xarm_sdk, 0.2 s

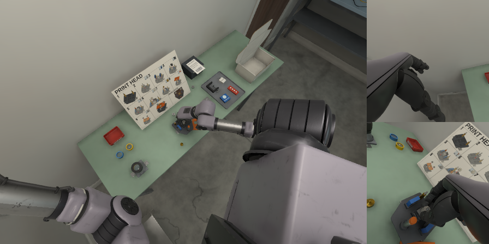R 317 -362 933, 1 2 -100, 99 10 1, 10, tips 15 33 125, 21 56 126, 5 59 125, -12 43 56, -28 40 51. L 606 140 1349, 0 0 -100, -100 0 0, 96, tips 15 12 123, 26 -105 124, 5 -106 125, -16 -106 122, -40 -102 103. Base. Head -66 68. Camera 183 -52 1764, 15 -34 -93, -92 -40 0
right.set_servo_cartesian([316.7, -361.6, 933.4, 179.2, -0.9, 95.7])
right.set_gripper_position(84)
right.move_thumb(14.9, 32.9, 124.7)
right.move_index(21.2, 56.1, 125.5)
right.move_middle(5.0, 58.7, 125.0)
right.move_ring(-11.8, 42.8, 55.8)
right.move_little(-27.7, 40.1, 50.9)
left.set_servo_cartesian([606.5, 140.3, 1349.1, -180.0, 0.0, -90.0])
left.set_gripper_position(850)
left.move_thumb(15.0, 12.0, 123.1)
left.move_index(25.9, -105.4, 124.4)
left.move_middle(5.0, -106.2, 125.3)
left.move_ring(-16.1, -106.4, 121.7)
left.move_little(-39.7, -102.0, 103.2)
base.move(0.0, 0.0, 0.0)
head.move(-66.4, 67.9)

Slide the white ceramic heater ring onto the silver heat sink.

right.set_servo_cartesian([316.7, -361.6, 932.4, 179.3, -0.9, 95.7])
right.set_gripper_position(75)
right.move_thumb(15.4, 32.3, 124.7)
right.move_index(21.2, 56.2, 125.6)
right.move_ring(-11.6, 42.1, 56.4)
right.move_little(-27.4, 39.8, 51.0)
base.move(-0.1, -0.1, 0.0)
